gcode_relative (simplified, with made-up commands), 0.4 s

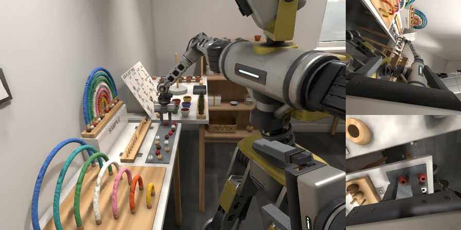R 134 -624 21, 0 0 -100, -88 48 0, 31. L 249 233 329, -9 -96 -25, 6 -26 96, 110. Base. Camera 488 456 587, -31 -85 -42, -93 37 -5

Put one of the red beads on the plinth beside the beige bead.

T1 G91 G1 X-0.2 Y-0.1 Z-0.4 A0.0 B0.0 C0.0 S14.5
